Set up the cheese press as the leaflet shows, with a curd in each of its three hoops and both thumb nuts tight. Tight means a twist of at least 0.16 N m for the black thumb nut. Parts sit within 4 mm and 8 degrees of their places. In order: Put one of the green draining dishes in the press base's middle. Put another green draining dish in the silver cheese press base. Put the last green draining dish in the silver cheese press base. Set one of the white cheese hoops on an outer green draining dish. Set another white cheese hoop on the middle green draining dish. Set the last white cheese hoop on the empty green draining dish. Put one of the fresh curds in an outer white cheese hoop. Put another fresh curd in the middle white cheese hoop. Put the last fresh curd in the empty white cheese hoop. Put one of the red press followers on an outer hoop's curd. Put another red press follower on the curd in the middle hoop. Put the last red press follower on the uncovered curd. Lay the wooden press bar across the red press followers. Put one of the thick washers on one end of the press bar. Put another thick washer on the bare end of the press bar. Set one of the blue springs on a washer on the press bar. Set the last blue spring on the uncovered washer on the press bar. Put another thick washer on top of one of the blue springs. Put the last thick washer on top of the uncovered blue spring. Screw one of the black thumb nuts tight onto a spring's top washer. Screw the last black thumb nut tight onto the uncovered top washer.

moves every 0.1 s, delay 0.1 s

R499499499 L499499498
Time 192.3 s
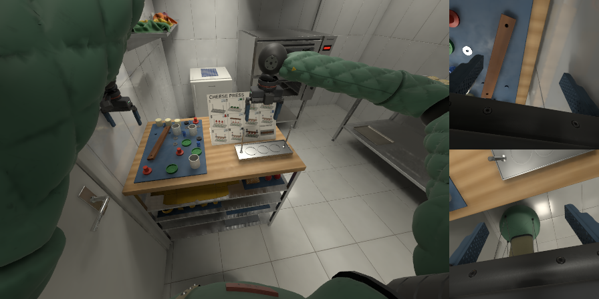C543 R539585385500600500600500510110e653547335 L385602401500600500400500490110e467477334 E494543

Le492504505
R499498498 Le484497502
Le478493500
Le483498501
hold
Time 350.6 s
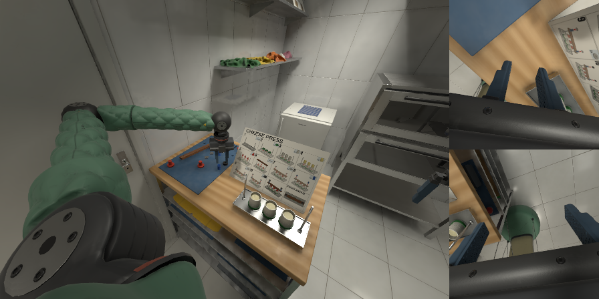C534 R643588305500600500574500433110e684551187 L496621400500600499600500507037e373552376 E542534

L464517535
L464517536
L463517536
L463517535
L464517534
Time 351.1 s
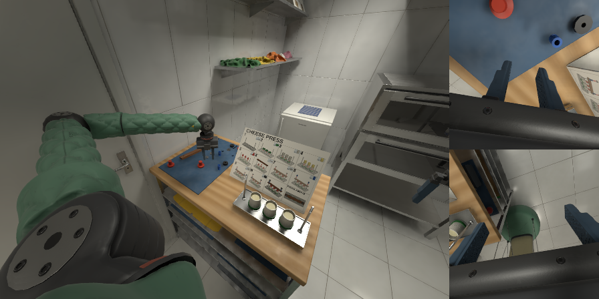C534 R643588305500600500574500433110e684551186 L476631419500600499600500507037e363558367 E542534

L467515531
L475511524
L483507515
L492502507
hold
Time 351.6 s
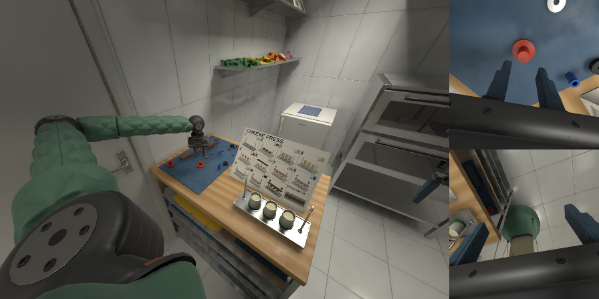C534 R643588305500600500574500433110e684551186 L463639432500600499600500507037e360559363 E542534

hold
hold
hold
hold
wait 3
L501508498
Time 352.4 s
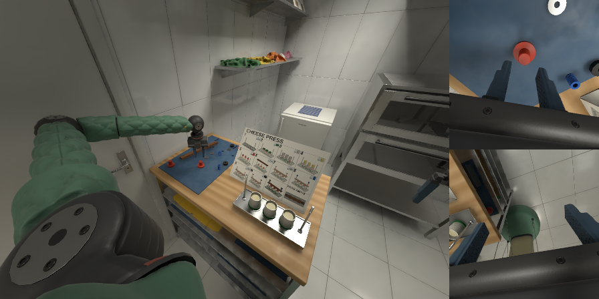C534 R643588305500600500574500433110e684551186 L463638433500600500600500507037e360559363 E542534

L500519498
L500526498
L500527499
L500522499
L500514499
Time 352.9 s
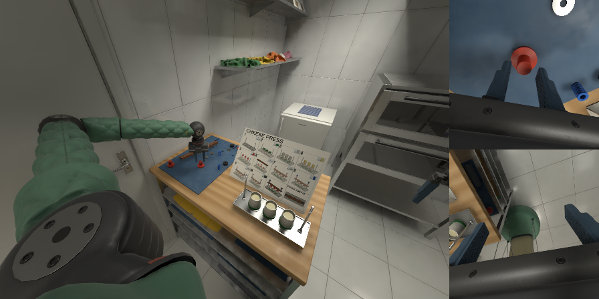C534 R643588305500600500574500433110e684551186 L463649433500600500600500507037e361559365 E542534

L500505498
hold
hold
L500498499500500500481
hold
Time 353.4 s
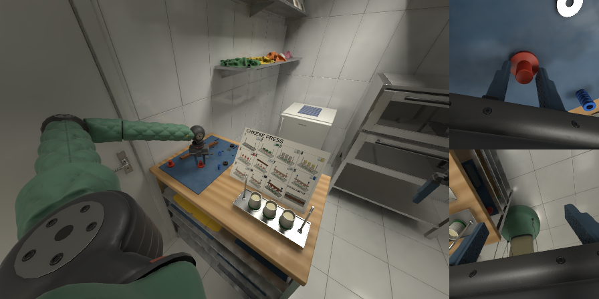C534 R643588305500600500574500433110e684551186 L463653433500600500600500507037e362559365 E542534

hold
hold
hold
hold
L500485498
L501470498
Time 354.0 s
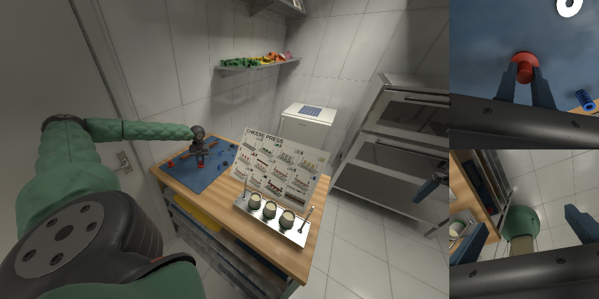C534 R643588305500600500574500433110e684551186 L463653433500600500600500507021e362559365 E542534

L508456493
L518454487
L532462480
L543476474
L549488470
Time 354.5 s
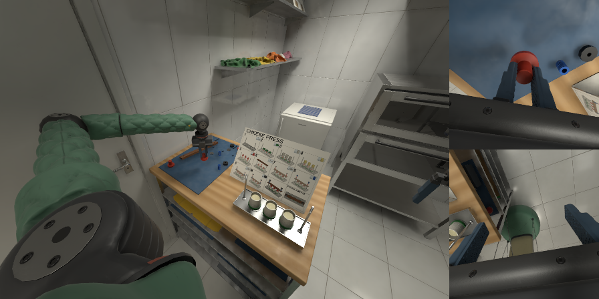C534 R643588305500600500574500433110e684551187 L473633427500600500600500507021e362558365 E542534

L549494470
Re499501505 L550495469e534491529
L549495468
L547494467
L546496465
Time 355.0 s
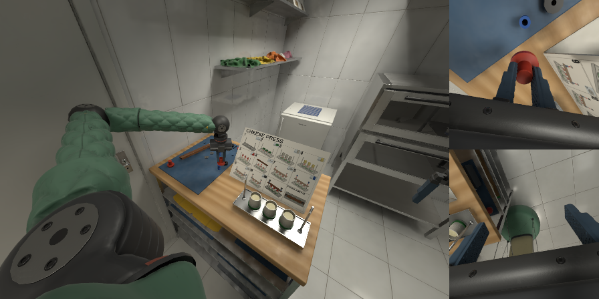C534 R643588305500600500574500433110e684551186 L499631411500600500600500507021e376555377 E542534

L546496465e542492527
L545496464e546491527
L545495461e548490526
L542495459
L540496458
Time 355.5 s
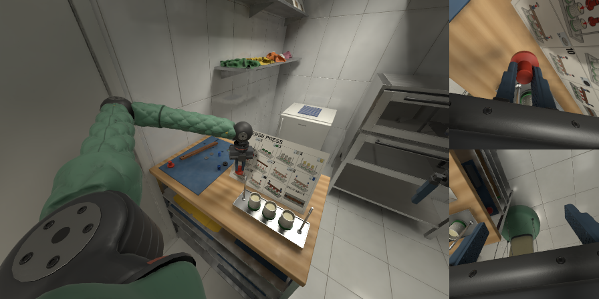C534 R643589305500600500574500433110e683551186 L522630392500600500600500507021e396551390 E542534

L539495457
L537495456e553494518
L536496454e554493517
L535495454e555495515
L535494452e560495513
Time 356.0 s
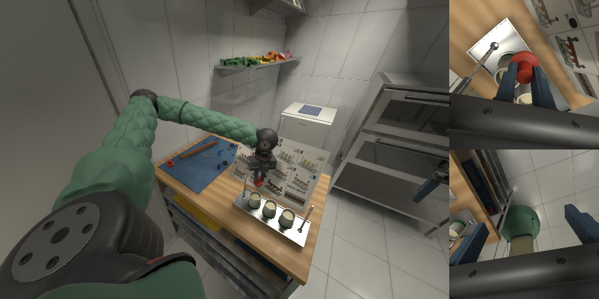C534 R642587305500600500574500433110e683551186 L542628370500600500600500507021e419547399 E542534

L532497452e557497511
L532496452e560498508
L531496454e559498506
L530497456e559499503
L523496466
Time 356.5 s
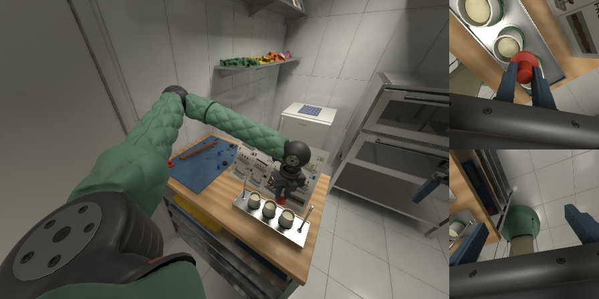C534 R642588305500600500574500433110e683551186 L559626345500600500600500507021e449545405 E542534

L515497476
L506497488
L500499497
L498499500
hold
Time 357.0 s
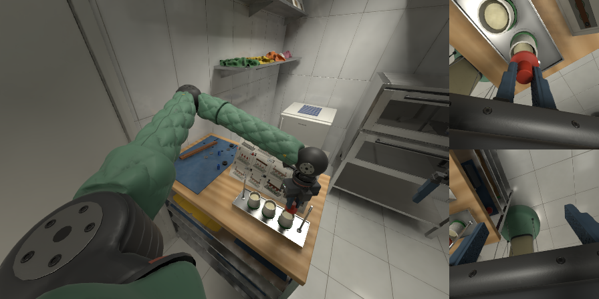C534 R642587305500600500574500433110e682551187 L565626337500600500600500507021e462544405 E542534

hold
hold
L499499500
L498499501
hold
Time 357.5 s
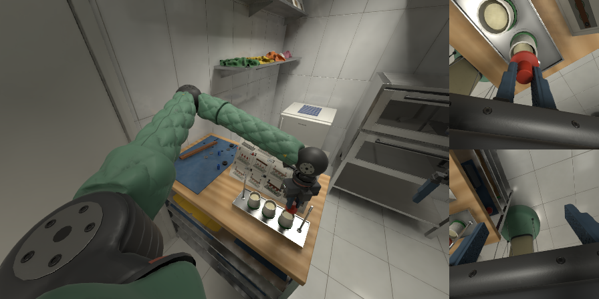C534 R642587305500600500574500433110e682551187 L565626337500600500600500507021e462544405 E542534

L498499500
hold
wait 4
L499507499
L499515499
L498516499
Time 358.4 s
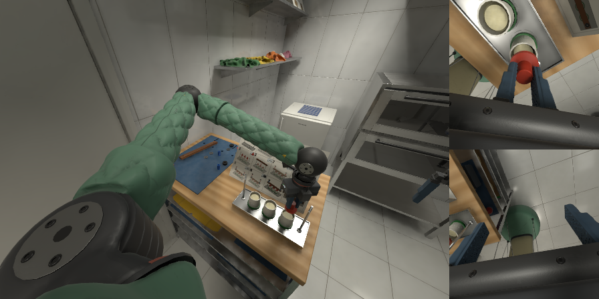C534 R642587305500600500574500433110e682551187 L565627337500600500600500507021e462545405 E542534

L498513499
L499508499
L499505499
L499504500
L499505500
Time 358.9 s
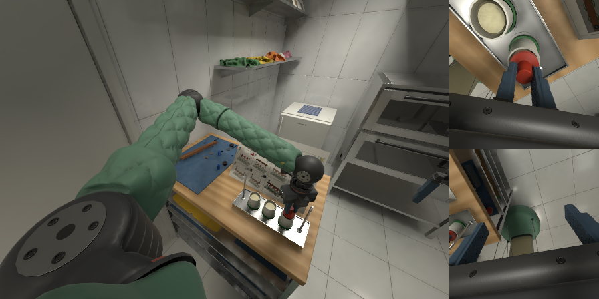C534 R642587305500600500574500433110e682551186 L565634337500600500600500507021e463549405 E542534

L499506499e505502500
L498506499e504503500
hold
L498501500
L499499500
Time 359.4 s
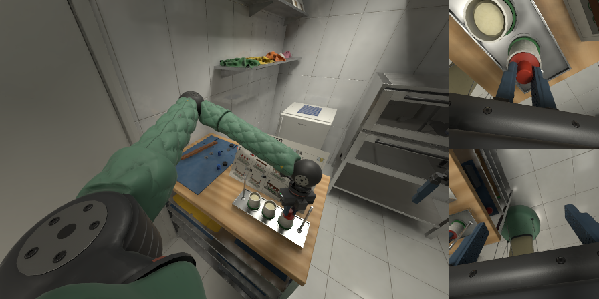C534 R642588305500600500574500433110e682551186 L565637337500600500600500507021e464550405 E542534

hold
L499499499501500500511
hold
hold
hold
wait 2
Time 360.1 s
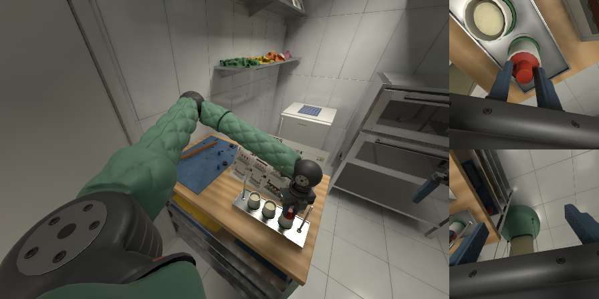C534 R642588305500600500574500433110e682551186 L565637337500600500600500507032e464550405 E542534

L499485500
L499470500500500500504
L498456500e495479499
L498449499e495474498
L499444500e495473497
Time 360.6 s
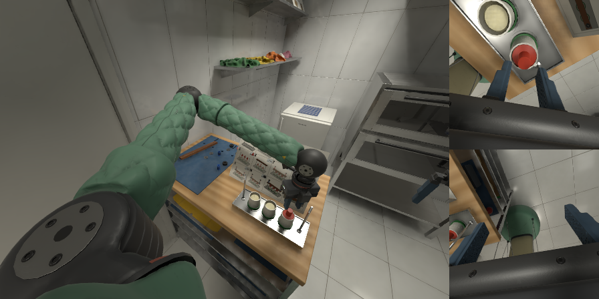C534 R642588305500600500574500433110e682551186 L565624337500600500600500507036e462545405 E542534

L499444502e493476497
L497447511e486478497
L493451522e478482497
L489463535e470491498
L487476545e468499498
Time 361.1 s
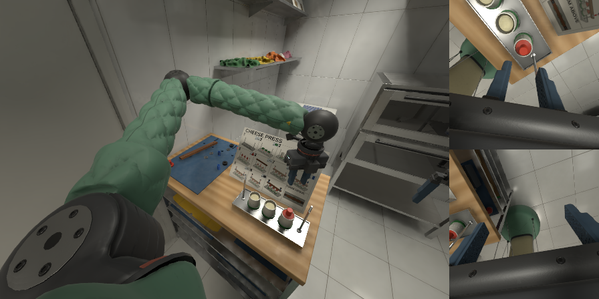C534 R642588305500600500574500433110e682551187 L563597344500600500600500507036e454531403 E542534

L486487550
L486492553
L485495554
L486495553
L486495553e479505497
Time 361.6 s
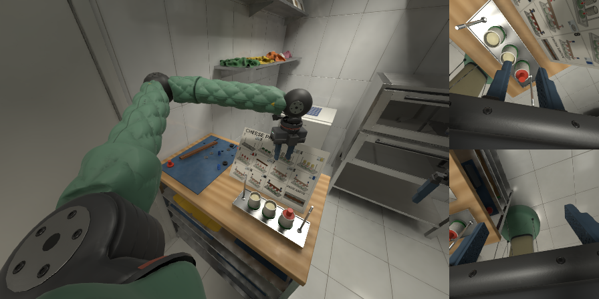C534 R642588305500600500574500433110e683551186 L557592371500600500600500507036e436532401 E542534

L486494552
L486494552
L486495553
L486495551
L487494551e494501499
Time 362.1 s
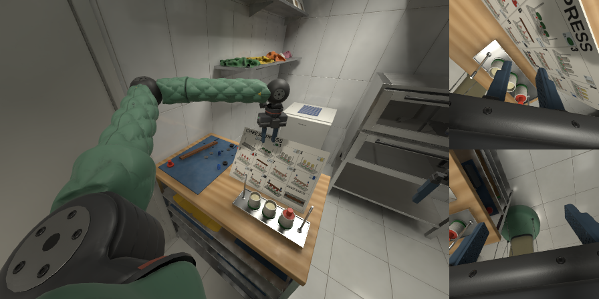C534 R642587305500600500574500433110e683551186 L550589399500600500600500507036e423535399 E542534

L487494552
L486494553
L486495551
L487494552
L487495552e510500503
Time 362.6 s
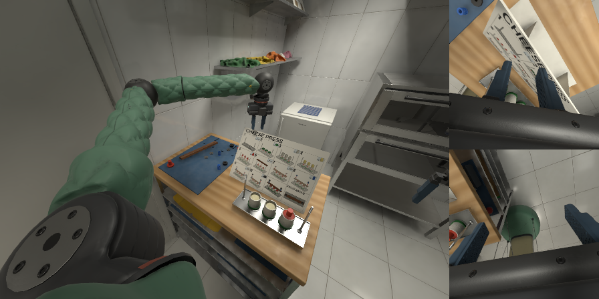C534 R642588305500600500574500433110e683551186 L542587427500600500600500507036e419537398 E542534

L487494552e511499503
L487494551e515498504
L487494552
L488494551
L488496551
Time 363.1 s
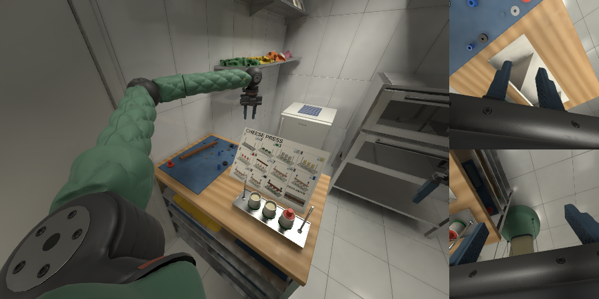C534 R642588305500600500574500433110e683551186 L535585455500600500600500507036e421537398 E542534

L488504550
L489515545
L492530532
L495543520
L498551509e517518506
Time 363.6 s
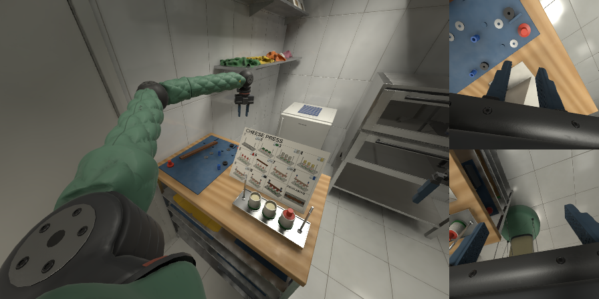C534 R642588305500600500574500433110e683551186 L530594478500600500600500507036e427540400 E542534

L500553501e514519505
L500553498e514521505
L500553498e514522504
L501550498e516521504
L501548498
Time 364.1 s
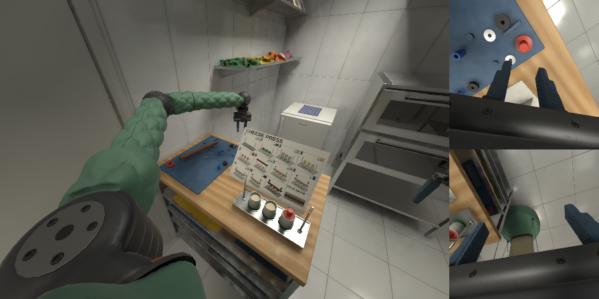C534 R642588304500600500574500433110e683551186 L529624480500600500600500507036e429549402 E542534

L500537498
L500524498
L499510498
hold
hold
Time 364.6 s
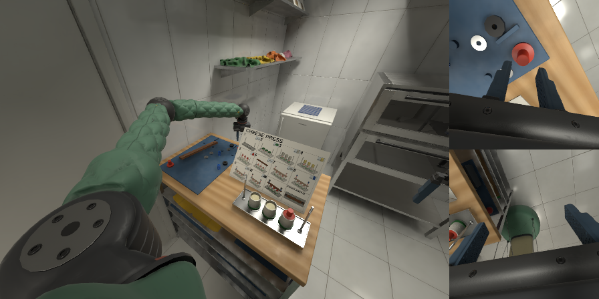C534 R642587304500600500574500433110e683551185 L529638480500600500600500507036e431555402 E542534

hold
hold
hold
L501498498
L501497497
hold
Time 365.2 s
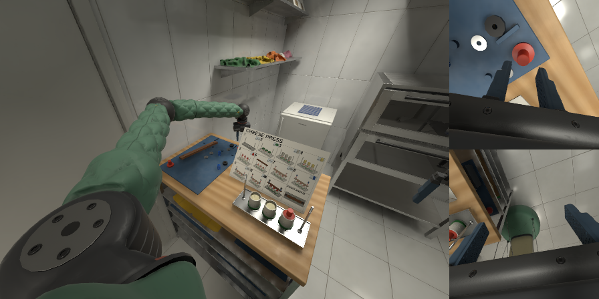C534 R642588305500600500574500433110e683551186 L530638480500600500600500507036e431556402 E542534

hold
hold
L499508498
L498519498
L498527498
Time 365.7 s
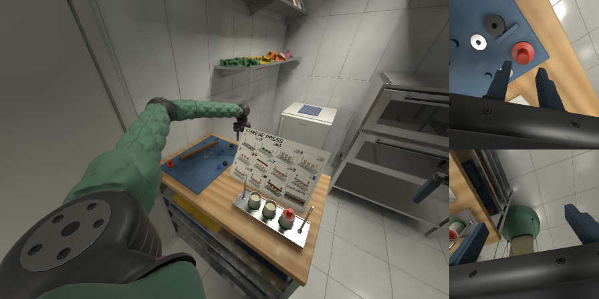C534 R642587305500600500574500433110e683551186 L530639480500600500600500507036e431556402 E542534

L499526499
L500521498
L500513498
L500505498
hold
